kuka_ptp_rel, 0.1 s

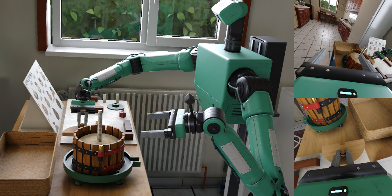R joints 71 46 -84 83 -56 48 -64, 678 -155 79, 13 78 -62, 99 -17 0, 18. L joints 4 42 31 127 -105 64 -5, 539 416 313, 88 -42 -20, -40 -91 13, 110. Torso joints 588. Base. Camera 889 1539 801, -27 -91 -32, -96 26 7

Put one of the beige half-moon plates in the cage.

R: PTP_REL {A1 2.49, A2 0.62, A3 -1.21, A4 3.33, A5 -2.42, A6 -2.28, A7 6.36}
R: GRIP(0.0)
